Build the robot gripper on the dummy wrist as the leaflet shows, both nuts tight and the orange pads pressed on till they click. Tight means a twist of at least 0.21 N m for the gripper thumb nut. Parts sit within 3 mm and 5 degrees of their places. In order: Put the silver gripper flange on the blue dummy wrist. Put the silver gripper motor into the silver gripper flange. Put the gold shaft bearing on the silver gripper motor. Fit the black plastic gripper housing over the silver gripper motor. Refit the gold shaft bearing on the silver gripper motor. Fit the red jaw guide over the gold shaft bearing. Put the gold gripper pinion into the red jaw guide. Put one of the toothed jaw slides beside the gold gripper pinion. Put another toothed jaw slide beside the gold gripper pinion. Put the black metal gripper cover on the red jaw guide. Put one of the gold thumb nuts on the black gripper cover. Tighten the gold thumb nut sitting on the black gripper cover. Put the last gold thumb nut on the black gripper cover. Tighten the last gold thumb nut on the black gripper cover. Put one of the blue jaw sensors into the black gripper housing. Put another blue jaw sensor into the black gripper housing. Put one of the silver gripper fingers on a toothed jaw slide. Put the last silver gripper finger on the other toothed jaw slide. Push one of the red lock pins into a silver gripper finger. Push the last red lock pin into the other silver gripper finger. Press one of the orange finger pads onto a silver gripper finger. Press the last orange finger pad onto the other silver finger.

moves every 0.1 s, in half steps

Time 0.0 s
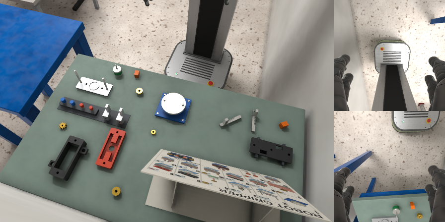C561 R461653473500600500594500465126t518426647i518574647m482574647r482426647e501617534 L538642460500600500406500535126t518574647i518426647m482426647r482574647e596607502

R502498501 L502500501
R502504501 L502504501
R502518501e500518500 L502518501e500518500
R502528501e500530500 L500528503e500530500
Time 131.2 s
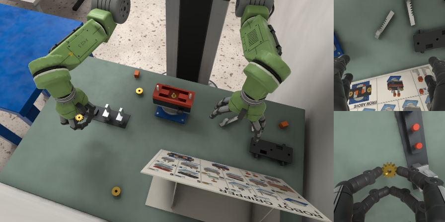C561 R430671339499600499554501584021t518482646i518519646m482507642r482494642e455617412 L552662332500600500585500448126t518574647i518426646m482425647r482574646e562611408

R619446507
R625462522
R628478534e547500534 Le500502497
R628492544501498498500
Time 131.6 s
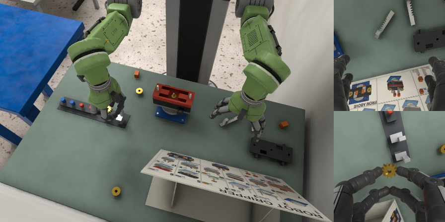C561 R457662343499600499553501585021t518482646i518519646m482507642r482494642e466618418 L552663332500600500585500448126t518574647i518426646m482425647r482574646e562611408

R627498548
R626500550
R626500550
R624502549502498497500
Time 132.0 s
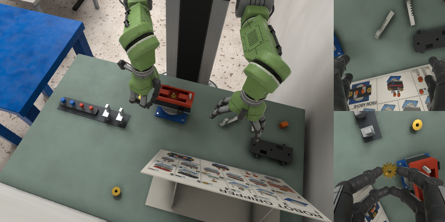C561 R484662354499600499553501585021t518482646i518519646m482507642r482494642e474620428 L552663332500600500585500448126t518574647i518426646m482425647r482574646e562611407

R618504547
R606506542
R573514529
R541522516
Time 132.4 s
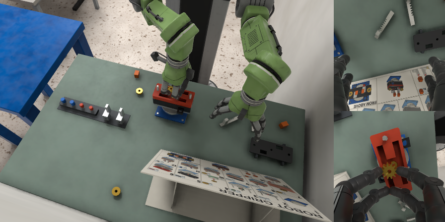C561 R506664362499600500552501585021t518482646i518519646m482507642r482494642e479622432 L552662332500600500585500448126t518574647i518426646m482425647r482574646e562611407

R515516507
R502504504
hold
hold
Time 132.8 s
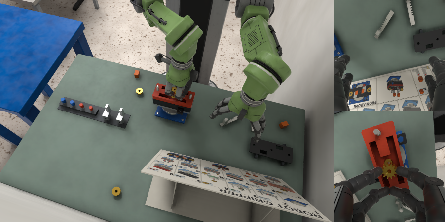C561 R508666363500600500552500585021t518482646i518519646m482507642r482494642e479623432 L552663332500600500585500448126t518574647i518426646m482425647r482574646e562611407

hold
hold
hold
R499500502
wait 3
R498502503
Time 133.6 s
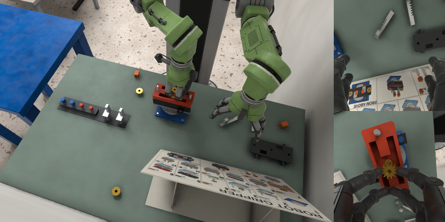C561 R508666363500600500552500585021t518482646i518519646m482507642r482494642e479623432 L552662332500600500585500448126t518574647i518426646m482425647r482574646e562611407

R498504503499500502500
R499506502
R499508502500502500500
R497508500500502500500
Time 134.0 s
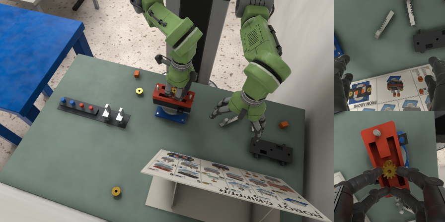C561 R508668363499600500553500585021t518482646i518519646m482507642r482494642e479624432 L552662332500600500585500448126t518574647i518426646m482425647r482574646e562611407

R497508500
R499508502
R500508503
R500506503
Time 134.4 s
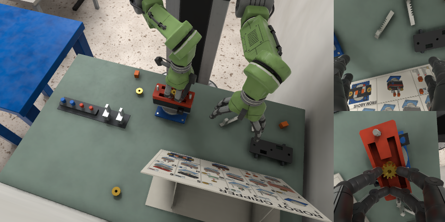C561 R507670363499600500553500585021t518482646i518519646m482507642r482494642e479625432 L552662332500600500585500448126t518574647i518426646m482425647r482574646e562611407

hold
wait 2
Rt500506498i500492497m500498499r500502499
Rt500501500i500499500m500499500r500501500
Rt500499500i500501500m500501500r500499500
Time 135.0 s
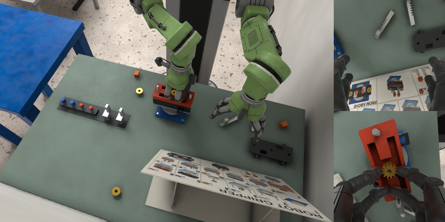C561 R507670363499600500553500585023t518481647i518520646m482507642r482493643e479625433 L552662332500600500585500448126t518574647i518426646m482425647r482574646e562611407

Rt500498500i500501500m500502500r500498500
Rt500498500i500502500m500503500r500497500
Rt500497500i500502500m500503500r500497500
Rt500491500i500509500m500514502r500486502
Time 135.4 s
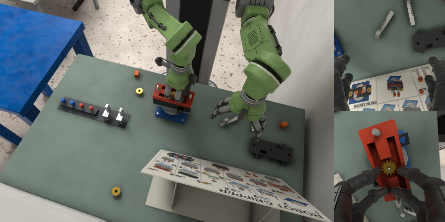C561 R507670363499600500553500585026t518479647i518522646m482509642r482491643e479625433 L552662332500600500585500448126t518574647i518426646m482425647r482574646e562611407

Rt500490500i500509500m500517503r500482503
Ri500507500m500516503r500483503
Rt500497500i500505500m500511502r500489502
hold
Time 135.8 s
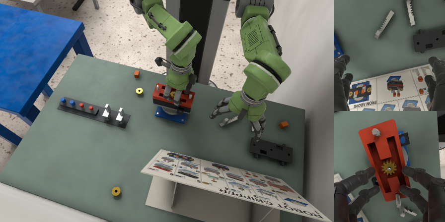C561 R507670363499600500553500585044t518470647i518529646m482526646r482473646e479625433 L552662332500600500585500448126t518574647i518426646m482425647r482574646e562611407

Rm500503501r500497501
R496490502500498500500m500502501
R490472503500496500500
R472458503500482500500i500499500
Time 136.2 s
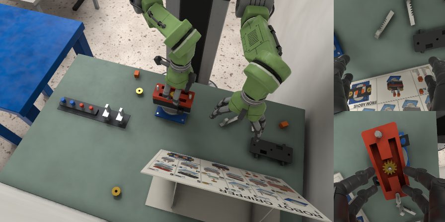C561 R507668363499600500551500586046t518469647i518531646m482530647r482470647e479624432 L552663332500600500585500448126t518574647i518426646m482425647r482574646e562611407

R441450504500460500500
R414452504500440500500
R395456504500426500500
R382466505499420502500
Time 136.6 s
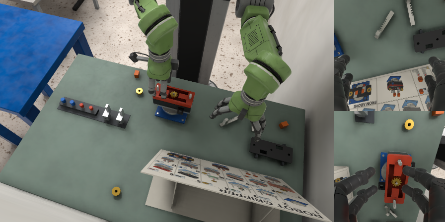C561 R489657363500600499512501599045t518469647i518530646m482530647r482470647e474617436 L552662332500600500585500448126t518574647i518426646m482425647r482574646e562611407

R378482504500416503500
R378498504500414503500t500505500i500496500m500495500r500505500
R378510504500414503500
R384520506500420503500t500505500i500496500m500495500r500505500
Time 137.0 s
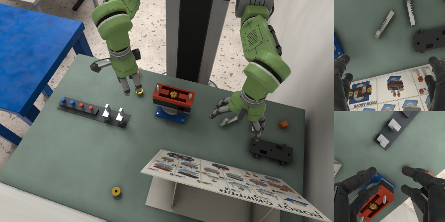C561 R463656363501600500450501586039t518473647i518528646m482527647r482473647e469612438 L552662332500600500585500448126t518574647i518426646m482425647r482574646e562611407

R395528504500428503500t500501500i500499500m500499500r500501500
R416528503499442502500t500505499i500494499m500493498r500506498
R442522503499460502500t500501500i500499500m500499500r500501500
R466512504499476502500t500503499i500498499m500497499r500503499
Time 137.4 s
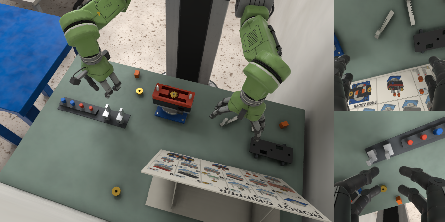C561 R444662364501600500418501557031t518477646i518524646m482522646r482478646e465611437 L552662332500600500585500448126t518574647i518426646m482425647r482574646e562611407

Rt500499500i500500501m500502501r500498501
R499500502
hold
hold
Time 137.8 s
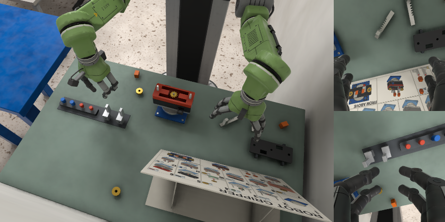C561 R443662364501600500415501553032t518476646i518524647m482524647r482476647e465611437 L552662332500600500585500448126t518574647i518426646m482425647r482574646e562611407

hold
B499501500
B493506500
R500498503 B482516500
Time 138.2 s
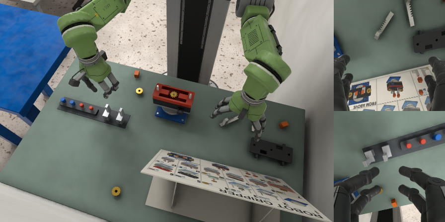C561 R444663365501600500415501553032t518476646i518524647m482524647r482476647e466611438 L553663333501600500585500448126t518574647i518426646m482425647r482574646e563611408

B472527500
B465533499
B465533499
B470528500
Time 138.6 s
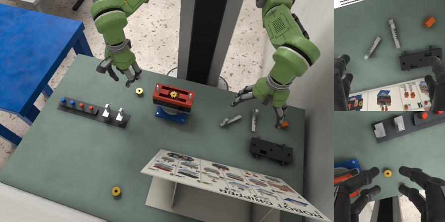C561 R464661376500600499415500553032t518476646i518524647m482524647r482476647e483611448 L573662344499600500585500448126t518574647i518426646m482425647r482574646e580611418

B480518500
hold
hold
hold
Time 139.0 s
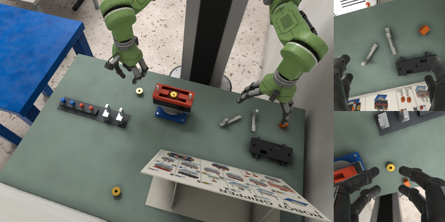C561 R465663378500600500415501553032t518476646i518524647m482524647r482476647e488611450 L574662345500600500585500448126t518574647i518426646m482425647r482574646e585611421

hold
hold
hold
hold
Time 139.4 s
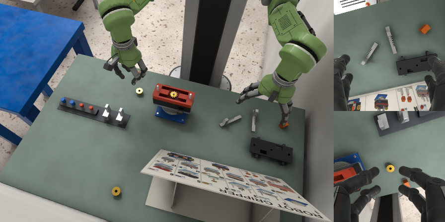C561 R466662378500600499415501553032t518476646i518524647m482524647r482476647e488611451 L575662346500600500585500448126t518574647i518426646m482425647r482574646e585611421

hold
hold
hold
L498504506500512500500t500497500i500504500m500504500r500496500
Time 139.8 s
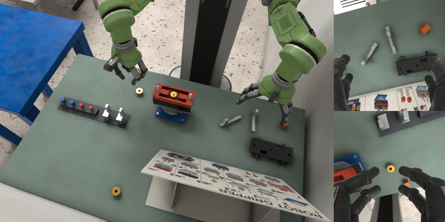C561 R466663377501600500415501553032t518476646i518524647m482524647r482476647e488611451 L575663345500600500585500447126t518574647i518426646m482426647r482574646e585611421

L503508512500524500500t500491500i500510500m500509500r500490500
L505514516500534500500t500488500i500512500m500512500r500488500
L505520519500542500500t500490500i500512500m500511500r500488500
L502524520500552500500t500492500i500512500m500511500r500488500
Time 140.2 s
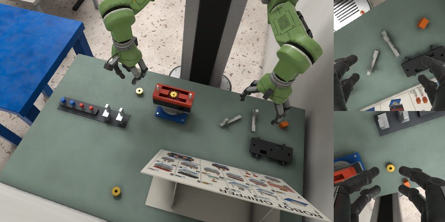C561 R466662378500600499415501553032t518476646i518524647m482524647r482476647e488611451 L576666349500600500566500425105t518561647i518440647m482439647r482560647e586612424

L502526520500558500500t500495500i500512500m500511500r500488500
L501528521500562500500t500495500i500512500m500511500r500488500
L502530524500564500500t500494500i500512500m500511500r500488500
L503528525499562502500t500493500i500512500m500511500r500488500
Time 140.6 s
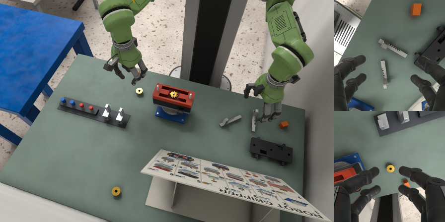C561 R466662377500600500415501553032t518476646i518524647m482524647r482476647e488611451 L576673353500600501523500403084t518554647i518454647m482452647r482546647e586613428

L506526522499558502500t500492500i500512500m500511500r500488500
L505522519500552500500t500491500i500512500m500511500r500488500
L502518517500544500500t500491500i500512500m500512500r500488500e502510514
L500514513498534499500t500491500i500512500m500512500r500488500
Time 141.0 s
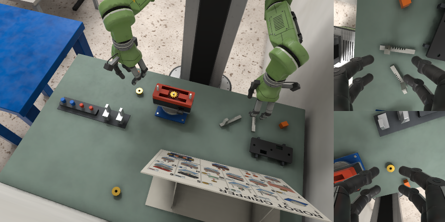C561 R466662378500600499415501553032t518476646i518524647m482524647r482476647e488612451 L576678357500600500486500401059t518543647i518468647m482465647r482532647e587614433

L500510510498524499500t500491500i500505500m500512500r500495500
L501504506500512500500t500489500i500505500m500506500r500495500
L500502503500504500500t500488500i500504500m500506500r500496500
L502500501t500488500
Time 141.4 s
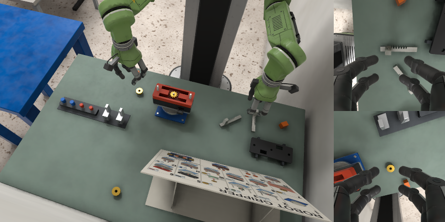C561 R466662377500600500415501553032t518476646i518524647m482524647r482476647e488612451 L576679357501600500477500403037t518528647i518475647m482475647r482525647e587615434

L502498501t500496499i500507499m500508499r500493499
L502502501t500497500i500501500m500501500r500499500
L502522501t500498500
L502544504t500497500
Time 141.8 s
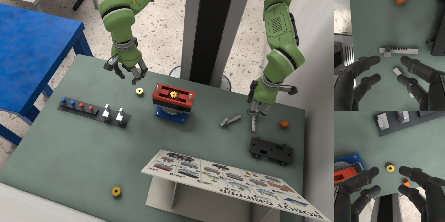C561 R466662378500600500415501553032t518476646i518524647m482524647r482476647e488612451 L577683357500600500477500403032t518525647i518477647m482477647r482523647e587615434

L504552505500498503500
L503546502t500496500i500503500m500504500r500497500
L503528502t500491500i500509500m500509500r500491500
L500510503t500488500i500512500m500512500r500488500
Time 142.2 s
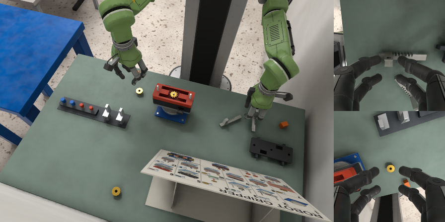C561 R466662377500600500415501553032t518476646i518524647m482524647r482476647e488612451 L577691358499600500478500402021t518519647i518481647m482481647r482519647e587619433

Lt500494498i500508498m500508497r500492498
Lt500498500i500502500m500502500r500498500
L502498501t500499500i500501500m500501500r500499500
Lt500492498i500510497m500509497r500491497
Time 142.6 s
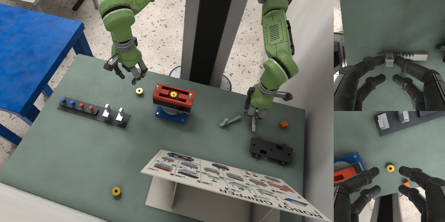C561 R466662378500600500415501553032t518476646i518524647m482524647r482476647e488612451 L577691358499600500478500402012t518514647i518485647m482486647r482513646e587619434

Lt500485494i500520491m500520491r500481491
Lt500482491i500525487m500524488r500476488
Lt500485493i500522490m500515493r500485493
Lt500487494i500520491m500512494r500488494
Lt500488495i500518492m500511495r500489495
L503498502t500489496i500517493m500510496r500490496
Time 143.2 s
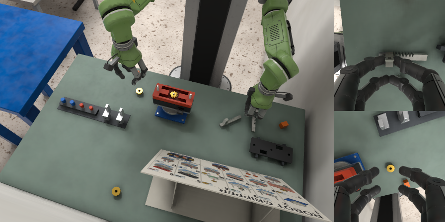C561 R466662377500600500415501553032t518476646i518524647m482524647r482476647e488612451 L577691358499600500478500402008t518512646i518487646m482495643r482506643e587619434

Li500516493m500509496r500491496
Lt500490496i500515494m500508497r500492497
Lt500491496i500514495m500507497r500493497
Lt500492496i500513495m500506497r500494497
L499488502t500493497i500511496m500504498r500496498
L496468502500502500500
